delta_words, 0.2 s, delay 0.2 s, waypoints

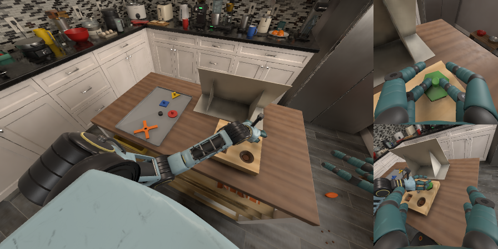R 430 320 124, -12 47 87, 96 29 -2, 112, tips 19 -66 131, 19 66 131, -19 66 131, -19 -66 131. L 325 482 350, 70 56 45, 55 -1 -84, 36, tips 19 26 131, 19 -26 131, -19 -14 132, -19 13 132. Base. Head 35 51. Camera 1433, 0 78 63, 100 0 0

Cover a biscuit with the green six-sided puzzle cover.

R right 0 L down 3 tipaway 0 close 1t500499500i500500500m500510496r500489496 B500500500
